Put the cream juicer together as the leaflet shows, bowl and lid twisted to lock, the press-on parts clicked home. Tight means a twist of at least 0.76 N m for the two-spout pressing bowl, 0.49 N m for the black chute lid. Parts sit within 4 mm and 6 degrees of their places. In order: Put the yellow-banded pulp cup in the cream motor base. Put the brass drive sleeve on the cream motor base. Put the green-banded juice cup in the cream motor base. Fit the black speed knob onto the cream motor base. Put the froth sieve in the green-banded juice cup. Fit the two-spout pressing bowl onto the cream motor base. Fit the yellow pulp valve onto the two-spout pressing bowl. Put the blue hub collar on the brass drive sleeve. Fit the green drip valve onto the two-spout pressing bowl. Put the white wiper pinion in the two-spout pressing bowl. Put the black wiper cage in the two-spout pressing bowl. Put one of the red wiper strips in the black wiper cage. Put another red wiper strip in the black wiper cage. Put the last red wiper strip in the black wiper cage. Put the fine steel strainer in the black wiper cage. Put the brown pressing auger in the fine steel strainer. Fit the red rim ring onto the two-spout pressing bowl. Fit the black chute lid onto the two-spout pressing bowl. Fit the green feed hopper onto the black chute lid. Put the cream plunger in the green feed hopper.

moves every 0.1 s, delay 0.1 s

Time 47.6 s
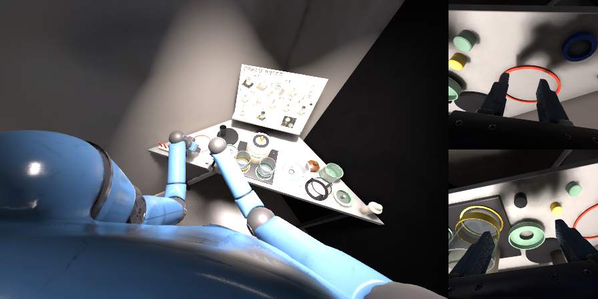C556 R498684355510595530405500532094e531641269 L454694380520591536412500548044e450652280

R501521499
hold
hold
hold
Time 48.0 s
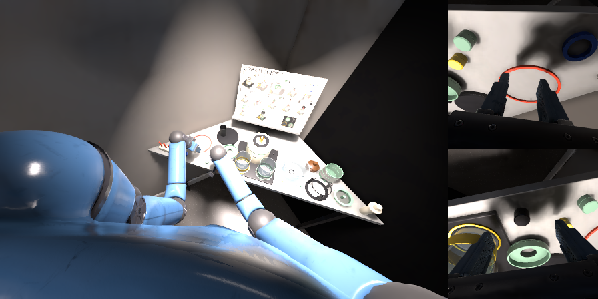C556 R498695355510595531405500532094e531641268 L454695380520591536412500548044e450652280

R500502500500500500460
R500504501500500500460
R500504501500500500460
R500503500
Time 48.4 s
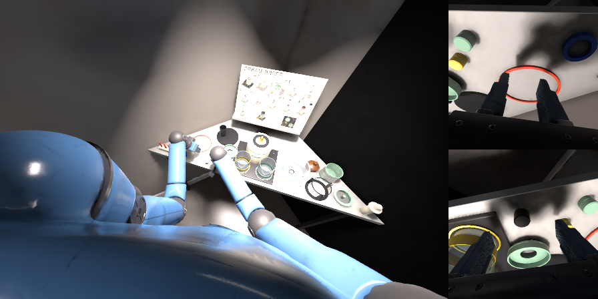C556 R498696355510595531405500532094e531641268 L454695380520591536412500548044e450652280

R500503500500500500468
R500504499
R500504500
R500505500
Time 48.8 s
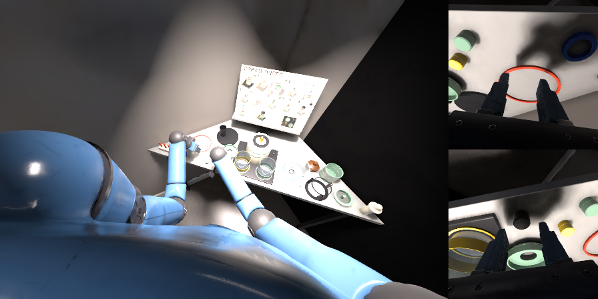C556 R498698355510595531405500532048e531641268 L454695380520591536412500548044e450652280

R500510500
R500515500
R500515500
R500511500
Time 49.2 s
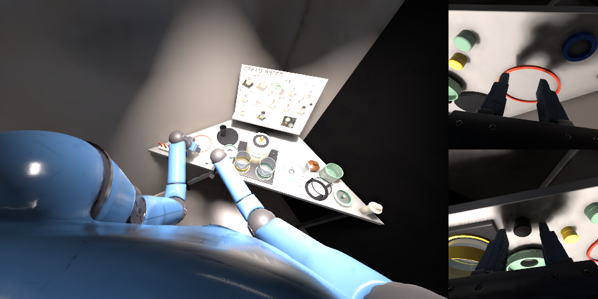C556 R498703356510595531405500532048e531641268 L454695380520591536412500548044e450652280

R500506499
hold
hold
hold
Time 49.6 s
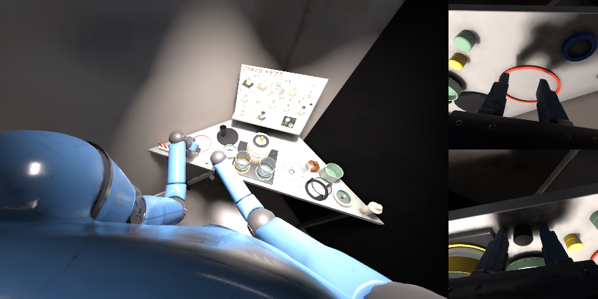C556 R498706355510595531405500532048e531641268 L454695380520591536412500548044e450652280

R500500500500500500460
R500500500500500500460
R500499500500500500460
R500499500500500500460
R500500500500500500469
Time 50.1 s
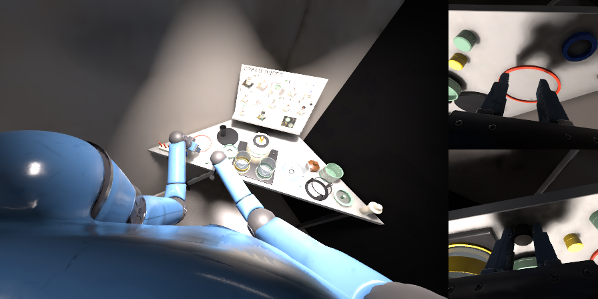C556 R498706355510595531405500532027e531641268 L454695380520591536412500548044e450652280

hold
R500497500 L500499499
R501482500500497500500 L502493494
R502464501500494500500 L505487486
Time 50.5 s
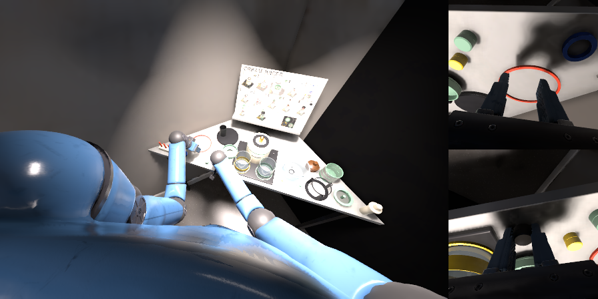C556 R498704355510595531405500531027e531641268 L455694380520591536412500548044e450652280

R504453501500492500500 L509490472
R508448502500491500500 L513496462
R514448503500490500500 L518500463
R520450505500490499500 L523502470
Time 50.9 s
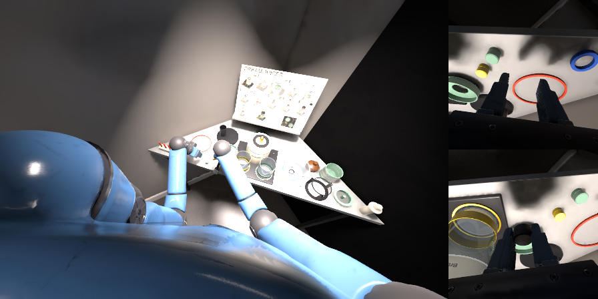C556 R501683356505595532402499518027e533642268 L459691367519591536412500548044e452654270

R527455508500490499500 L528503485
R534461510500490500500 L532503500
R541469511499490500500 L535503514
R546475512499490500500 L535503523
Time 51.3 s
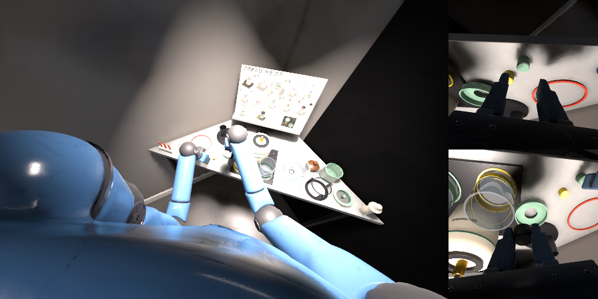C556 R514664360500594533400500503027e538641271 L472692363519591536412500548044e452654263

R548481513500490500500 L527505522
R550487513500490499500 L518507515
R551490513500490499500 L509504507
R551492513500490500500
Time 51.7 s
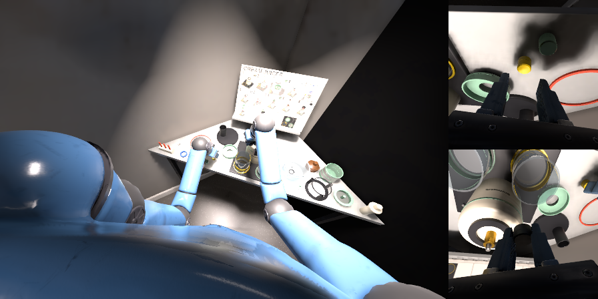C556 R535657365496595532401500487027e546639276 L483694371519592535412500548044e454653272

R551493513501490500500
R552495513501490500500
R552496514500490500500
R550499515500490499500
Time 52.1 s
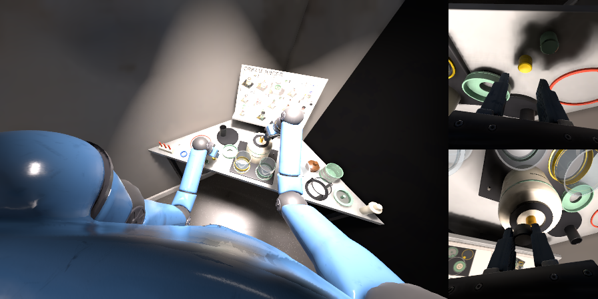C556 R559654372490595531404499471027e557636282 L483694371520591536412500548044e455653273

R543501514500490499500
R533506510500490500500
R520521506501490500500
R508537502501491499500
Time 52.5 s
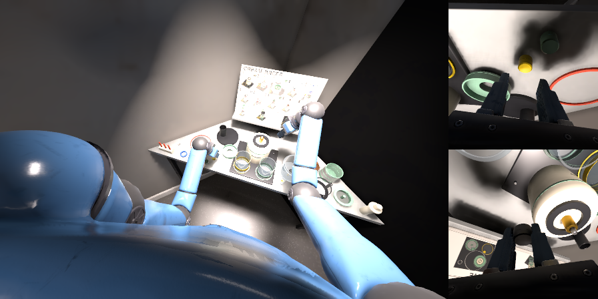C556 R576656377485595529410499456027e567630288 L483694371520591536412500548044e454653273

R501548500500493499500
R500553500500496500500
R500555500
R500553500
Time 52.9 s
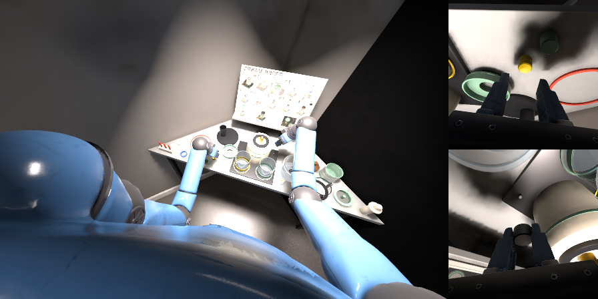C556 R577678378483595527415500448027e568632285 L483694371520591536412500548044e455653273

R500550499
R500542499
R500524499
R499507500
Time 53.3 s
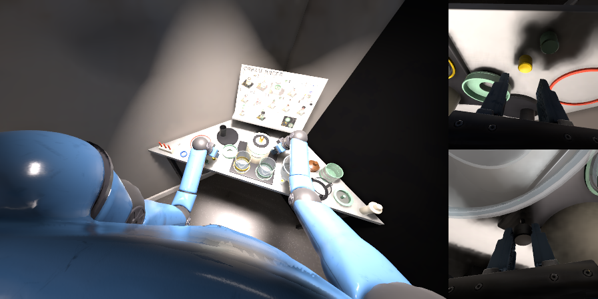C556 R577698377483595527415500448027e568633284 L483694371520591536412500548044e454653273

hold
hold
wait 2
R500500499
hold
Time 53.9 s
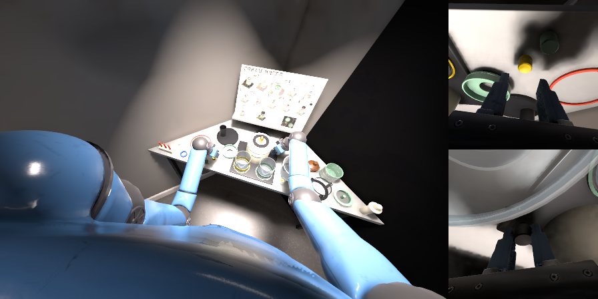C556 R577699378483595528414500448027e568633284 L483694371520591536412500548044e455653273

R500502499
R500504500
R500505500
R500505500
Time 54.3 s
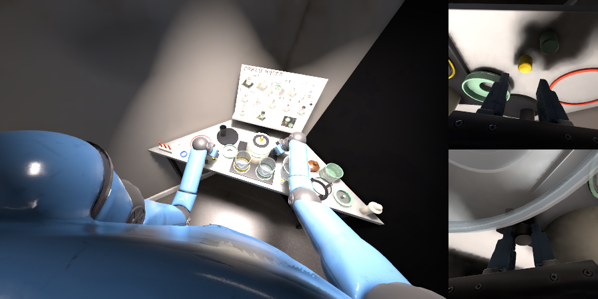C556 R577700377483595528414500448027e568633284 L483694371520591536412500548044e455653273

R500505500
R500505500
hold
hold
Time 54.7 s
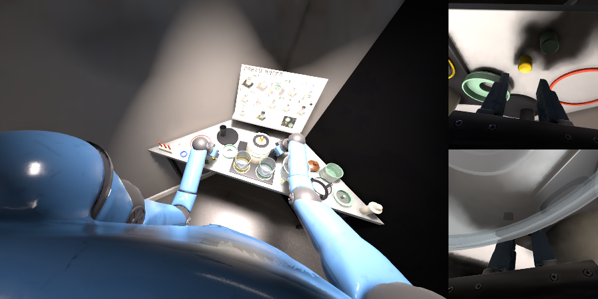C556 R577702378483595528414500448027e568632285 L483694371520591536412500548044e455653273

R500507500
R500513500
R500520501
R499526501
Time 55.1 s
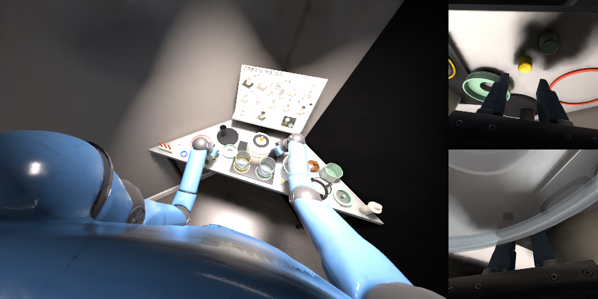C556 R577703379483594529414500448027e569632287 L483694372520591536412500548044e455653274

R500526501
R500524501
R500513500
R501502499
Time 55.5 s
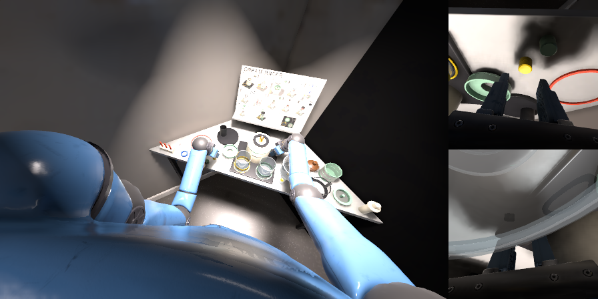C556 R578703380483594529414500448027e570631290 L484694372520591536412500548044e456654275

R500500499
hold
hold
hold
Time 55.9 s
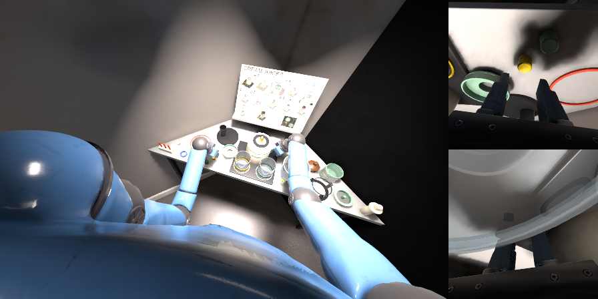C556 R577703377483595528414500448027e568633284 L483694371520591536412500548044e455653273

R500500500500500500500
hold
hold
hold
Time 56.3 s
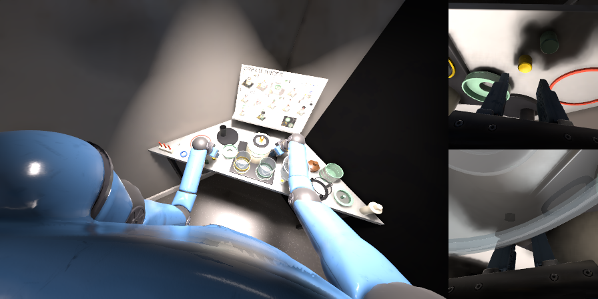C556 R577703377483594528414500448027e568633284 L483694371520591536412500548044e455653273

R500500500500500500512
hold
hold
hold
R500499499
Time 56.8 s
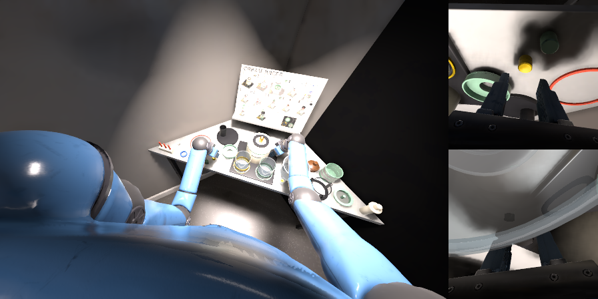C556 R577703378483594528414500448039e568633285 L483694371520591536412500548044e455653273

R501485498
R503467497499500500500
R510457493499501500500
R517454487500504500500
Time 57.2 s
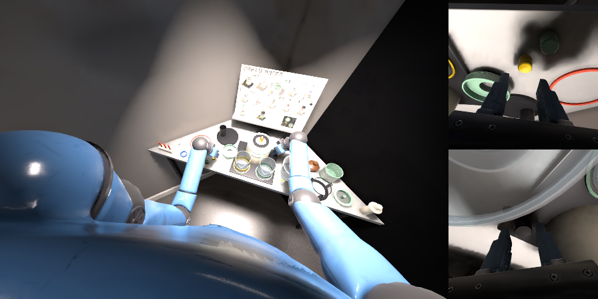C556 R577696377483595528414500448039e568634283 L483694371520591536412500548044e455653273

R526460479500507500500
R534469473499509500500
R539481469499510500500
R542490467500511500500
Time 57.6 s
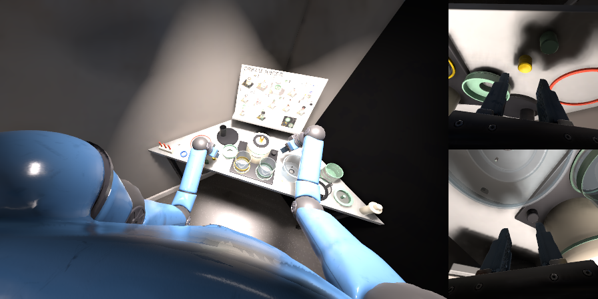C556 R588678368486595529410500457039e571638277 L483694371520591536412500548044e455653273

R543496466500511500500
R543500465499510500500
R543502465499510500500
R543504466499510500500
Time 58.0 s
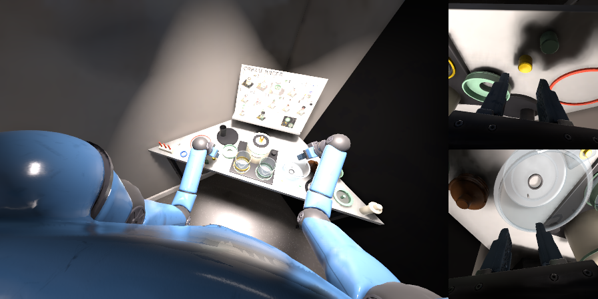C556 R607676353491595531404500472039e576642268 L483694371520591536412500548044e455653273

R543504466500510500500
R542505465500510499500
R541505465499510499500
R541506464499510500500
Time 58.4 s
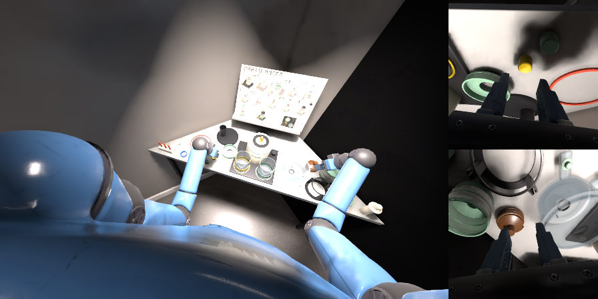C556 R627677338496595532401500487039e581644260 L483694371520591536412500548044e454653273

R542508464500511500500
R541510465500511500500
R540514466499510500500
R539518467499510499500
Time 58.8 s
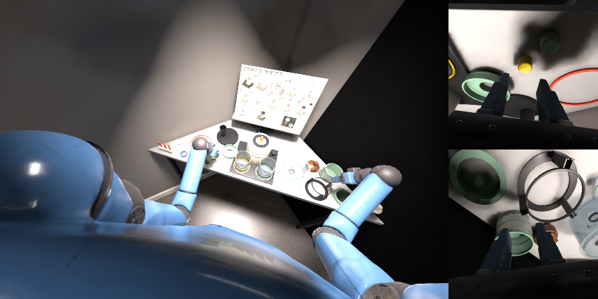C556 R645681322500595532400499504039e586645254 L483694371520591536412500548044e455653273

R530524474500507499500
R520528483500504500500
R510521491
hold
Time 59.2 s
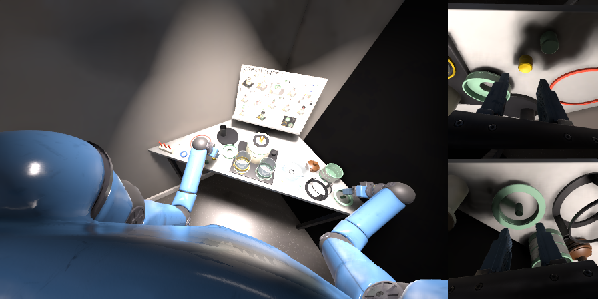C556 R659692311504595531401499514039e589644250 L483694371520591536412500548044e454653273

hold
R499499500
hold
hold
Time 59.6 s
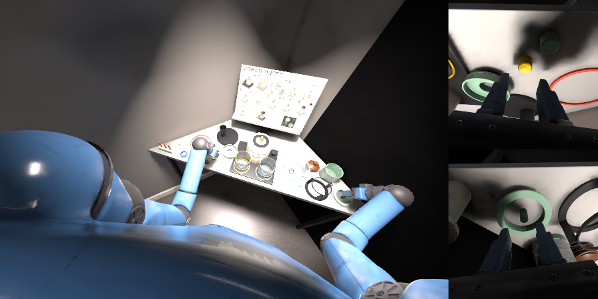C556 R660694310504595531401499515039e590644250 L483694371520591536412500548044e455653273

hold
R500500501
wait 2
R500499500
hold
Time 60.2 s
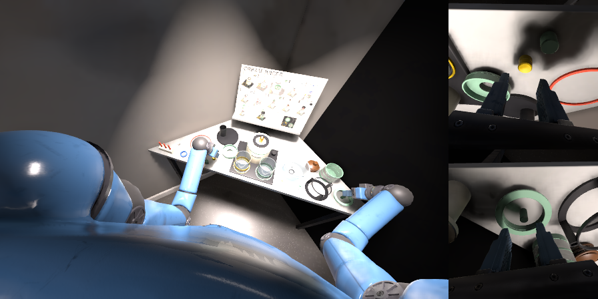C556 R659694310504595531401500515039e590644250 L483694371520591536412500548044e455653273

R499502499500500499493
R497509499
R497515499
R499517499
R500516499
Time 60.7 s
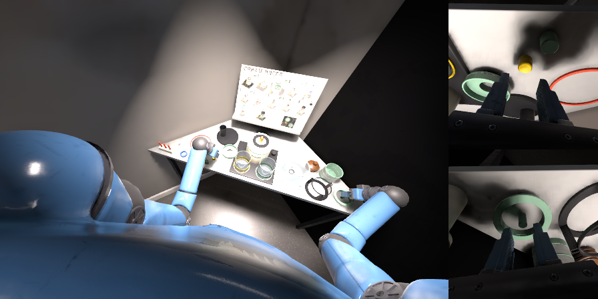C556 R659697310505595531401500515032e589645249 L483694371520591536412500548044e455653273

R500513500
R500509500
R499504500
hold
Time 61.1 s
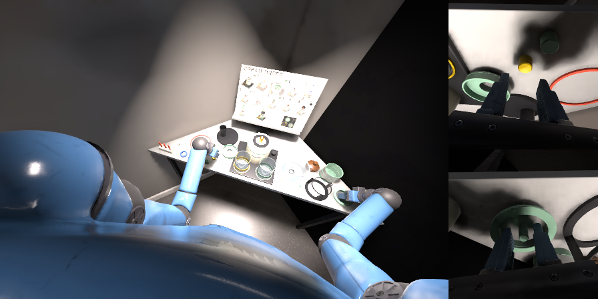C556 R658703310505595531401500514032e588645249 L483694371520591536412500548044e454653273

R500500500
hold
R500499499500500500468
R500499499
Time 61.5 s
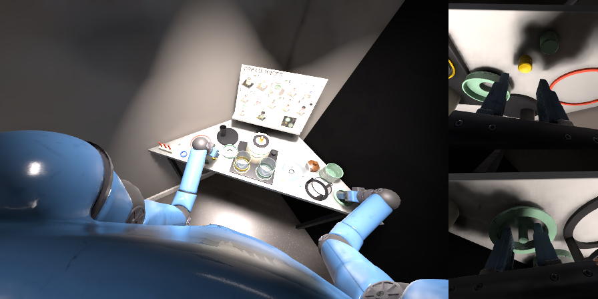C556 R658704310505595531401500515032e588645249 L483694371520591536412500548044e455653273

R500500500
hold
hold
hold
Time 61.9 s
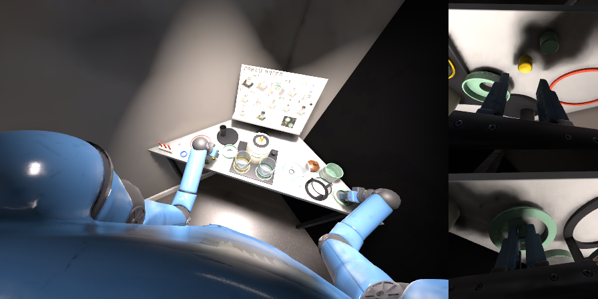C556 R658704310505595531401500515013e588645249 L483694371520591536412500548044e455653273

hold
hold
R500493500
R498477501
R494463502501500500500
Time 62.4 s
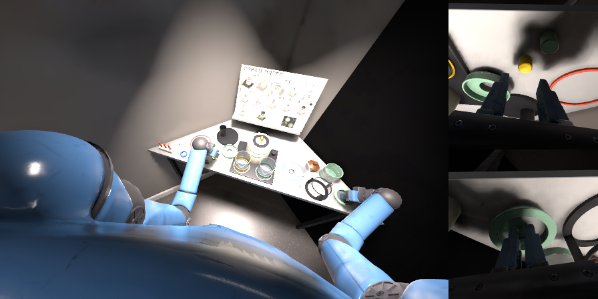C556 R658701310505595531401500515012e588645249 L483694371520591536412500548044e454653273

R485456505
R475458509501500500500
R465465513501500500500
R458474516502500501500
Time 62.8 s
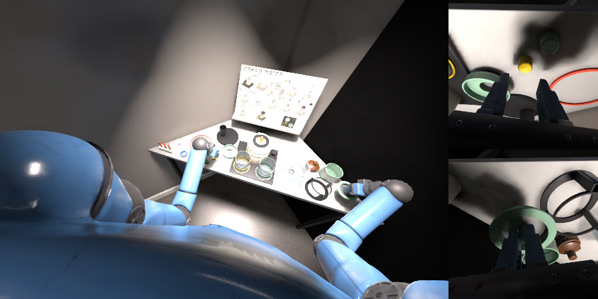C556 R650683313506594532401501515012e585646249 L483694371520591536412500548044e454653273

R453482518
R451489518501500500500
R450492519502500500500
R450493519
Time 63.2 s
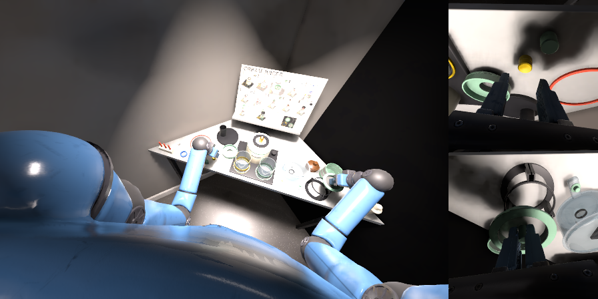C556 R629676321506594534401501515012e575649248 L483694371519591536412500548044e455653273

R451492518
R451491518502500500500
R451490518
R451489517502499501500
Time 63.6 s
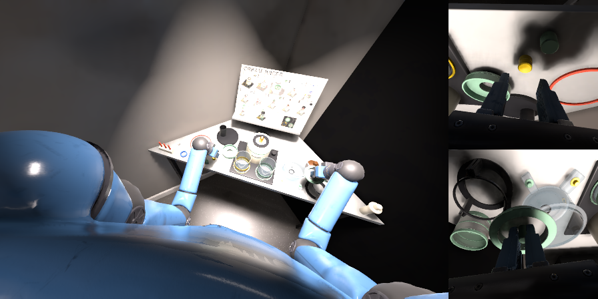C556 R607672329507593536401501516012e566651246 L483694371519591536412500548044e455653273

R451488517
R452487517501500500500
R452485517502500500500
R452485517
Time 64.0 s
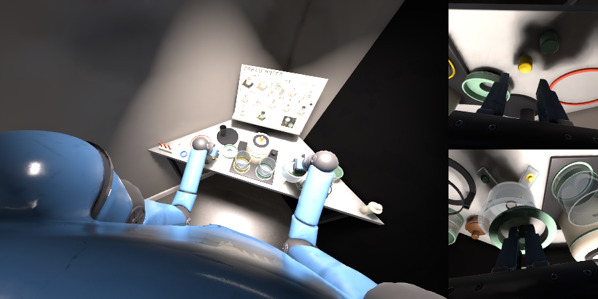C556 R585666336507592538401501515012e561652247 L483694371519591536412500548044e455653273

R452485517501500500500
R454490516501500500500
R460502513
R470515510
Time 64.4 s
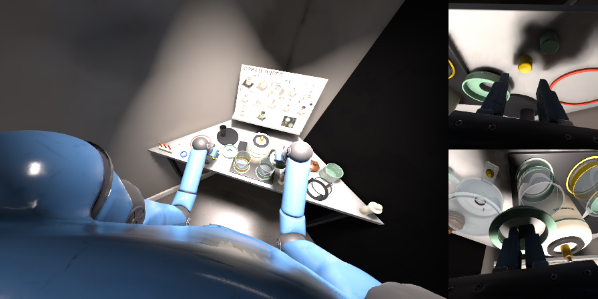C556 R565662343507592540401501516012e557651252 L483694371520591536412500548044e455653273

R482527506
R492529502
R497516501
hold
